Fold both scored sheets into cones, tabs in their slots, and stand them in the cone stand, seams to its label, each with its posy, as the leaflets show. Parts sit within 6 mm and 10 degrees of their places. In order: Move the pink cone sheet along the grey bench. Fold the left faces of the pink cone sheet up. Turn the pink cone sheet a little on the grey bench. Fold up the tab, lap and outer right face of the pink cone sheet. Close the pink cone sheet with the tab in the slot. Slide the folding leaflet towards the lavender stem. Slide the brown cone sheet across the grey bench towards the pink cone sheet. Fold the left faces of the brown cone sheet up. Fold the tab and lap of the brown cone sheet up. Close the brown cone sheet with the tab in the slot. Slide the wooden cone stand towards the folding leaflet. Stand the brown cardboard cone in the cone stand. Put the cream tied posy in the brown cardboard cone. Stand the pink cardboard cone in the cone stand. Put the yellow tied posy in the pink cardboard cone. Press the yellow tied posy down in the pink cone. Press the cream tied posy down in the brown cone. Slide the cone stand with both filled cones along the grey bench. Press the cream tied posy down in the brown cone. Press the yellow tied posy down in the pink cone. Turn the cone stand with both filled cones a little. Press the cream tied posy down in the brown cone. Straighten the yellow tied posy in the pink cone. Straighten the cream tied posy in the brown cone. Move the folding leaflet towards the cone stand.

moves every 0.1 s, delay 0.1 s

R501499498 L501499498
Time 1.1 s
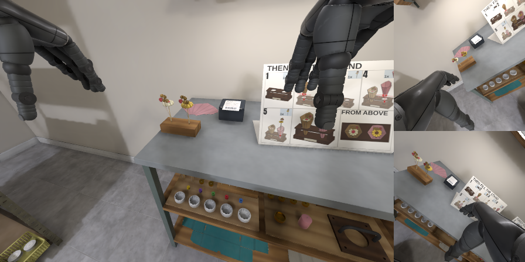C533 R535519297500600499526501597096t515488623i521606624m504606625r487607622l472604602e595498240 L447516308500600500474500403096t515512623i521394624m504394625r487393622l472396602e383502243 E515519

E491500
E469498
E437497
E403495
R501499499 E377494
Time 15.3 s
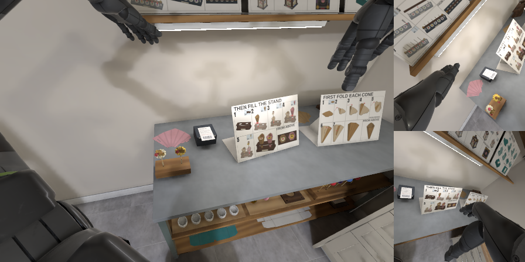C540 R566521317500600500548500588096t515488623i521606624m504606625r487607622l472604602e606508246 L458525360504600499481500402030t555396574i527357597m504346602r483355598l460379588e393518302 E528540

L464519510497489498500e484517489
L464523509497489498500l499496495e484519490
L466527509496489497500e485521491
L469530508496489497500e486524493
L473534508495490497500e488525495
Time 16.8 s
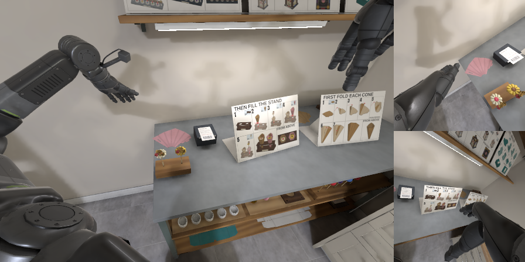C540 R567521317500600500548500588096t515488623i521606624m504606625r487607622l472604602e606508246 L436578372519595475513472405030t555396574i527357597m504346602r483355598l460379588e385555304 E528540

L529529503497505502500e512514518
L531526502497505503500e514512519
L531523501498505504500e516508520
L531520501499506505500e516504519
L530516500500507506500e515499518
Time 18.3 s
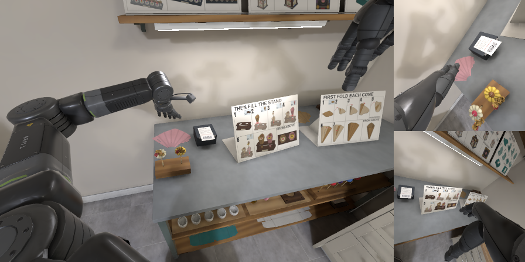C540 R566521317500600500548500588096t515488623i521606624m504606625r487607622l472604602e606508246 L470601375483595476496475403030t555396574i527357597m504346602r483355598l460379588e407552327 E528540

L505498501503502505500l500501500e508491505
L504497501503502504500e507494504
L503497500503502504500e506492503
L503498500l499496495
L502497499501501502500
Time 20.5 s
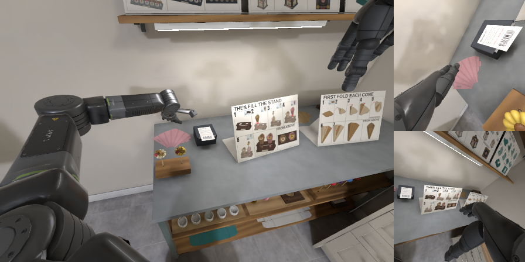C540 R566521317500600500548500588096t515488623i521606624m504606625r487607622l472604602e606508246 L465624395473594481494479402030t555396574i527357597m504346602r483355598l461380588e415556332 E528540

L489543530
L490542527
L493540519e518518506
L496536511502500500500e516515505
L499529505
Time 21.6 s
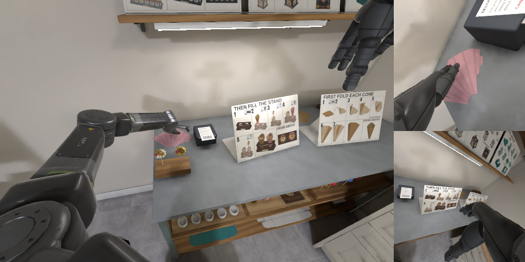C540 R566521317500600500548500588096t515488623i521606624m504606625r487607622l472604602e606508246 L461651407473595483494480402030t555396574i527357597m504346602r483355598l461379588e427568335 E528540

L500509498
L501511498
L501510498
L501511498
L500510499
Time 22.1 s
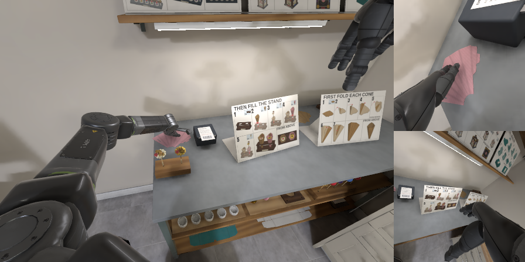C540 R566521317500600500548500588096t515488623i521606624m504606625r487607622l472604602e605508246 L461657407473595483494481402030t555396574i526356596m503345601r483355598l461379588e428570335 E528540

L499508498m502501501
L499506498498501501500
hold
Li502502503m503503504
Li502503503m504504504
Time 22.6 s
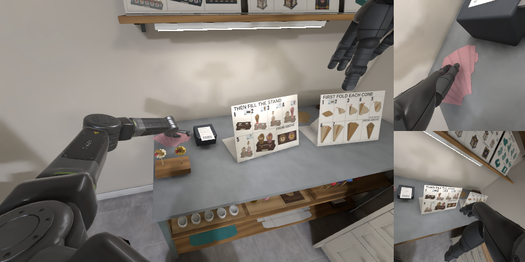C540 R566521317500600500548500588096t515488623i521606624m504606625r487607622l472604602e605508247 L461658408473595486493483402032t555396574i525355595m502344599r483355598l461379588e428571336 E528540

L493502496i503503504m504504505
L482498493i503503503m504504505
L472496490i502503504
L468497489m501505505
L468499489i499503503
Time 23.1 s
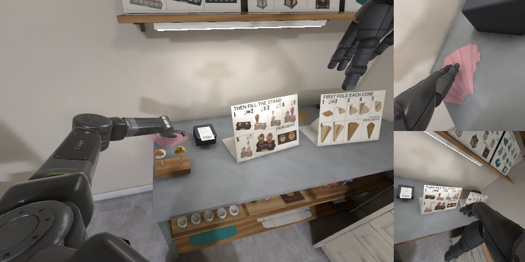C540 R566521317500600500548500588096t515488623i521606624m504606625r487607622l472604602e605508246 L452657405473595485493482402030t555396574i529357597m507346602r483355598l461379588e420569332 E528540

L469500489m500504504e481494491
L475501490i498502502m499503504e487495495
L487501494i498501501m499503504l500501500
L495497497m499503503
L498489498i498501500m499503503
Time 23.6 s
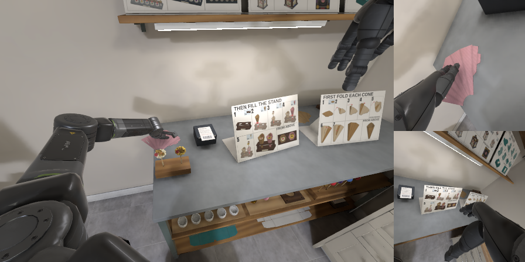C540 R566521317500600500548500588096t515488623i521606624m504606625r487607622l472604602e606508246 L443656403472595484493482402028t555396574i527358598m505347603r483355598l461381590e414567330 E528540

L499478498i499500500l499496495
L500465498i500498498m499499499
L500458498m499498497
L501456498m500497497
L501466498
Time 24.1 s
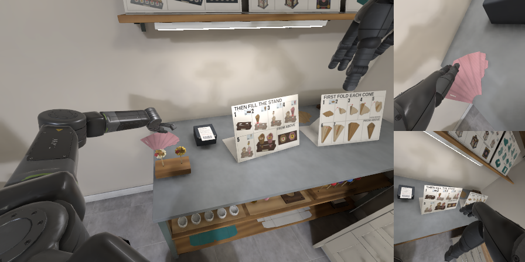C540 R566521317500600500548500588096t515488623i521606624m504606625r487607622l472604602e606508246 L443640402472595483493481402029t555396574i526357597m504348603r483355598l461380588e409561328 E528540

L501481499
L500494499
hold
hold
hold
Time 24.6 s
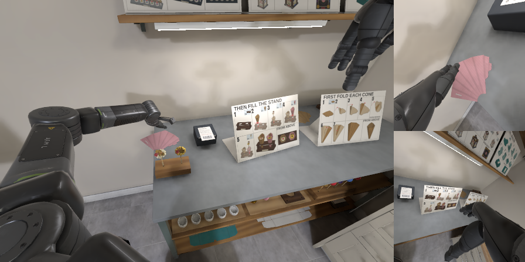C540 R566521317500600500548500588096t515488623i521606624m504606625r487607622l472604602e606508246 L443636402472594483493480402030t555396574i526357597m505346602r483355598l461380588e408560327 E528540

Lt510507504i500504505m500503502r500501501
Lt523532520i499513513m501513511r500521515l500506505
Lt514562538i498527522m501529519r504573519l506540517
Lt480585545i498527519m502532517r507597484l515573499
Lt442585530m501532512r506575455l516569468
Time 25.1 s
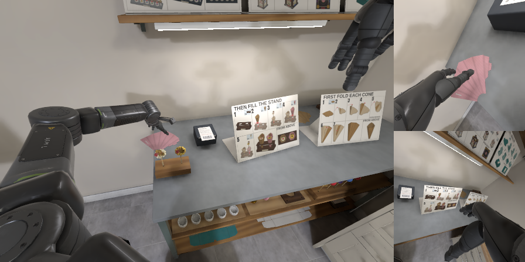C540 R566521317500600500548500588096t515488623i521606624m504606625r487607622l472604602e606508246 L443636402472594483493480402062t571455612i525381618m506374620r486430615l473423605e408560327 E528540

Li499513506r504530456l505537457
Lt472527499m500510502r501505480l505508474
Lt488510497r500501493l504501492
Lr500500495l502500495
L498499498499498497500t495493501i500510502m500505500
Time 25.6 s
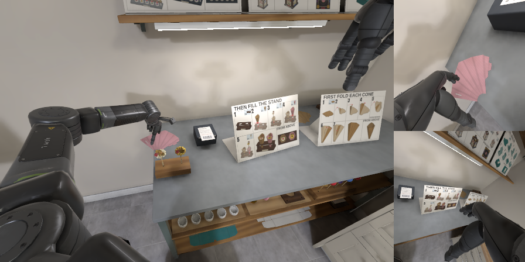C540 R566521317500600500548500588096t515488623i521606624m504606625r487607622l472604602e606508246 L443636402472594483493480402096t517511623i524394624m506394625r490460568l478462562e408560327 E528540

L494501498497493492500t498486501i500515501m500511500
L489503497496489488500t499485501i500515501m500512500
L487504497495488486500t500489500i500511500m500512500
L487503496494487486500t500489500i500512500m500512500
L487503496494487486500t500488500i500512500m500512500
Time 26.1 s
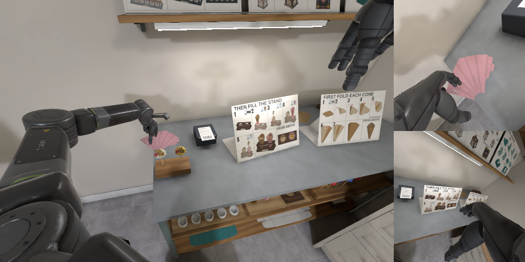C540 R566521317500600500548500588096t515488623i521606624m504606625r487607622l472604602e606508246 L439638401494596472505472404065t515493625i524415625m506411625r490460566l479461559e405561325 E528540

L488503497495487486500t500488500i500511500m500512500
L487505496494487487500t500497500i500505500m500511500e496501496
L488504496494487487500t500498500i500503500m500505500
L488504496494487487500i500502500
L488505496494487488500t501486498i499508499m500505499r500500498l500500499
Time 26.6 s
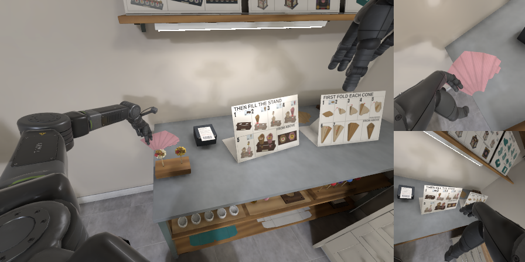C540 R567521317500600500548500588096t515488623i521606624m504606625r487607622l472604602e606508246 L434641399524590464519459411044t515483625i524426625m506424625r490460566l479461559e403563323 E528540

L488505496494487488500t500497500i500500499m500502500r500500499l500500501
L488505495494486488500i500498500
L487504495494486488500r500500501l500500501
L487504495494486488500m500499500
L488505495494486488500t500501500
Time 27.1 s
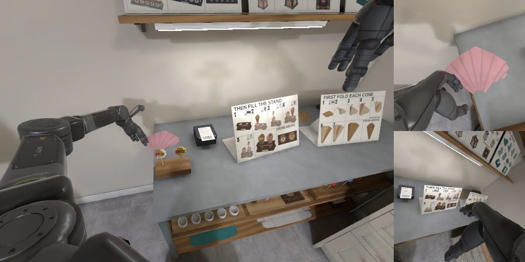C540 R567521317500600500548500588096t515488623i521606624m504606625r487607622l472604602e606508246 L428644398551578464529445422039t515480625i523426625m506426625r490460566l478461560e402566322 E528540

L489505494494486489500
L488505494494486489500
L488505494494486489500
L489506494494485489500
L490505494494485489500
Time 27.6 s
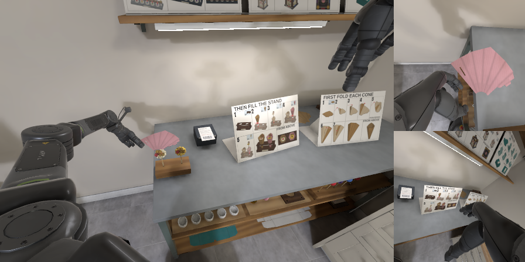C540 R567521317500600500548500588096t515488623i521606624m504606625r487607622l472604602e606508246 L423647396574562472534430437040t515480625i523426625m506426625r490460566l478461560e402571320 E528540

L489505494494485489500
L489505494494485489500
L489506493494485489500
L490506493495485490500
L490505494494485490500
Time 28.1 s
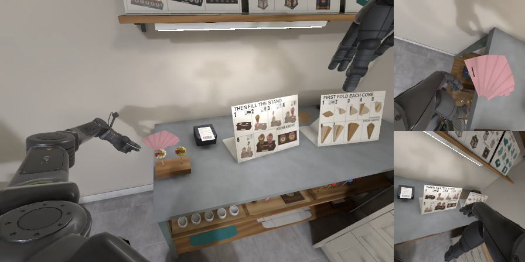C540 R567521317500600500548500588096t515488623i521606624m504606625r487607622l472604602e606508246 L418650394589544488534418455040t515480625i523426625m506426625r490460566l478461560e401576318 E528540

L489505494494485490500
L490505493494485490500
L490505493495484490500e494512489
L490505493495484490500e493513488
L490506492495484490500e493512488
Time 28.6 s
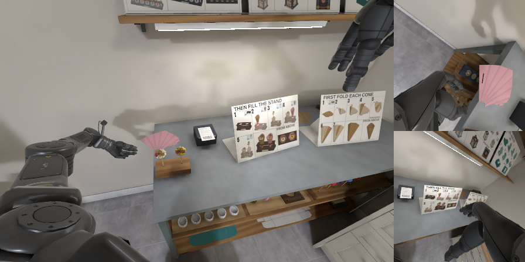C540 R567521317500600500548500588096t515488623i521606624m504606625r487607622l472604602e606508246 L413653393596527510529408472040t515480625i523426625m506426625r490460566l478461560e399581314 E528540

L491505493495484490500e493509489
L491505493495484490500e493508488
L491506494495484491500e494509488
L492506495495484491500e494509487
L493507496496484490500e495509487
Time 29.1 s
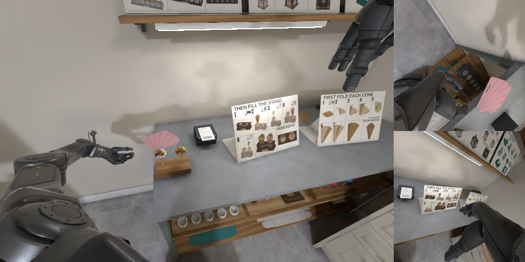C540 R567521317500600500548500588096t515488623i521606624m504606625r487607622l472604602e606508246 L408656391593513535518402488040t515480625i523426625m506426625r490460566l478461560e395585308 E528540

L496507497496484490500e495509487
L499506500496483491500e494508487
L504504503496483491500e494506487
L510502506496483491500e494505488
L515500509497486492500e497505491
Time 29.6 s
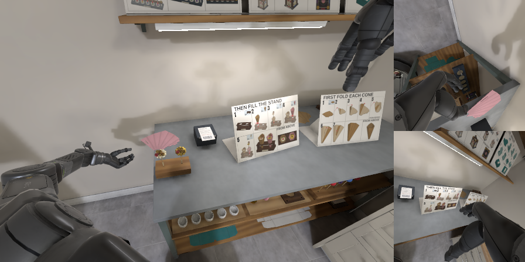C540 R567521317500600500548500588096t515488623i521606624m504606625r487607622l472604602e606508246 L407659394580502560504400498040t515480625i523426625m506426625r490460566l478461560e392588301 E528540

L517499511e503508498
L514499510e506508502
L508498506e505505503
hold
hold
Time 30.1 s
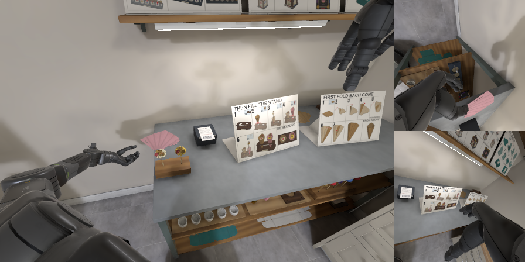C540 R567521317500600500548500588096t515488623i521606624m504606625r487607622l472604602e606508246 L412659398576500565500400500040t515480625i523426625m506426625r490460566l478461560e393591301 E528540

hold
L509498503
L518498508e506507502
L526498514e511512506
L527499518e517514509
L526498519e519513512
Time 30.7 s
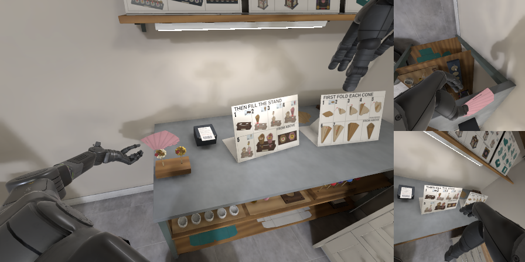C540 R567521317500600500548500588096t515488623i521606624m504606625r487607622l472604602e606508246 L420658402576500565500400500040t515480625i523426625m506426625r490460566l478461560e397594303 E528540

L521498516500500500500e517509512
L514499511500501500500
L509499507
L505499502
hold
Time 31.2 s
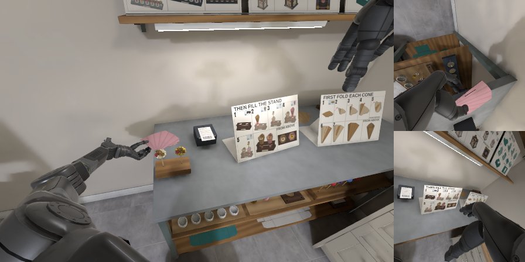C540 R567521317500600500548500588096t515488623i521606624m504606625r487607622l472604602e606508246 L428659408577500564500400500040t515480625i523426625m506426625r490460566l478461560e403597307 E528540

hold
L500498499t500496500i500502500m500503500
Lt500494500i500505500m500505500
Lm500505500
Lt500495500i500505500m500505500
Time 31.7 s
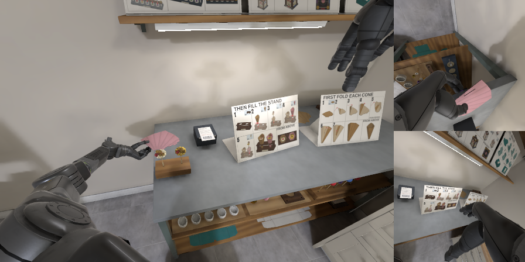C540 R567521317500600500548500588096t515488623i521606624m504606625r487607622l472604602e606508246 L428659409577500564500400500030t515475625i523430625m506430625r490460566l478461560e403597308 E528540

Lt500495500i500505500m500505500
Lt500495500i500505500m500505500
Lt500495500i500505500m500505500
Lt500496500i500505500m500505500
Lt500495500i500505500m500505500
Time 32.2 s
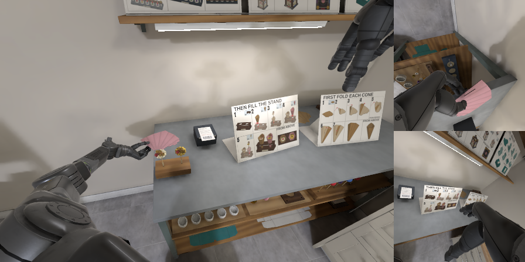C540 R567521317500600500548500588096t515488623i521606624m504606625r487607622l472604602e606508246 L428659409577500564500400500016t515468625i523438625m506438625r490460566l478461560e403597308 E528540

Lt500495500i500505500m500505500
Lt500495500i500505500m500505500
Lt500495500i500505500m500505500
Lt500495500i500505500m500505500
Lt500495500i500506500m500505500
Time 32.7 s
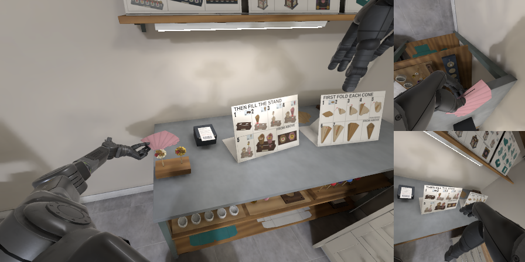C540 R567521317500600500548500588096t515488623i521606624m504606625r487607622l472604602e606508246 L428659409577500564500400500001t516461625i524445626m506446626r490460566l478461560e403597308 E528540

Lt500496499i500502499m500502499
Lt500491497i499504498m500504498r500499498l501500498
Lt501486494i498505497m500506496r500500497l501500497
Lt501485494i498506497r500500497
Li499507497m499507496r500500497l501500497
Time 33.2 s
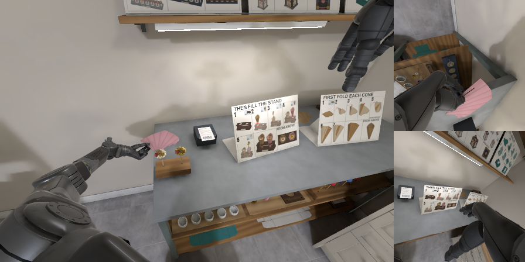C540 R567521317500600500548500588096t515488623i521606624m504606625r487607622l472604602e606508246 L428659409577500564500400500000t515458624i523447625m507447625r490460563l479461558e403597308 E528540

Lr500500497
L501495499m499507497r500500497l501500498
L501491499i498507498r500500497l500500498
L500483499
L500474498r500499497l500500498
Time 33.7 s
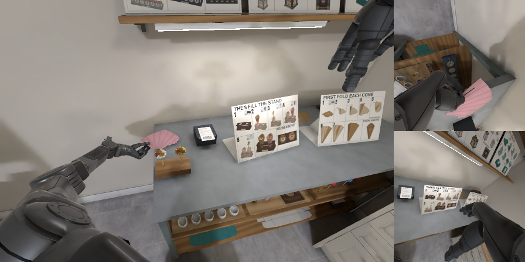C540 R567521317500600500548500588096t515488623i521606624m504606625r487607622l472604602e606508246 L428656409577500564500400500000t515458624i524447625m507447625r490460559l479461554e401595307 E528540

L500464498
L501456498
L501454499r499499499l500499499
L501458499
L501466499
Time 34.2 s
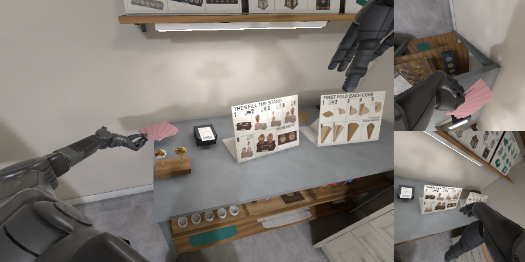C540 R567521317500600500548500588096t515488623i521606624m504606625r487607622l472604602e606508246 L428636409576500564500400500000t515459624i524447625m507447625r490459557l479460552e390582304 E528540

L501472499t502486495r500499499l500499499
L501481499
hold
L500497499
hold
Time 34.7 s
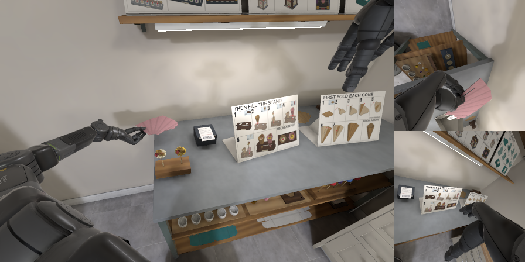C540 R567521317500600500548500588096t515488623i521606624m504606625r487607622l472604602e606508246 L428629408577500564500400500000t516459624i524447625m507447625r490458556l478459551e388576303 E528540

hold
B500499503
B499495511
B497490524
B496485537
B496481548
